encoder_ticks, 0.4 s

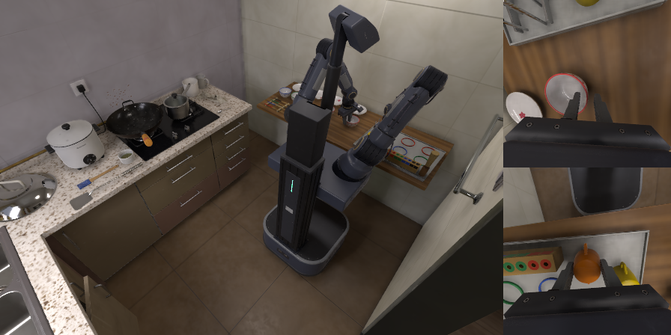R joints -12 27 -4 125 -32 36 40, 359 -166 789, 0 -1 -100, 5 100 -1, 49. L joints -34 39 -20 114 -18 23 106, 445 82 785, 21 -6 -98, -93 29 -22, 26. Torso joints 421. Base. Camera -914 -439 1782, 49 50 -72, 69 -73 -3
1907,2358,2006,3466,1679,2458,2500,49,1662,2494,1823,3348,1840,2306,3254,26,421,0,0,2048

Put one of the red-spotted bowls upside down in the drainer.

1906,2362,2004,3467,1676,2452,2503,43,1666,2507,1823,3347,1841,2291,3254,0,421,0,0,2048
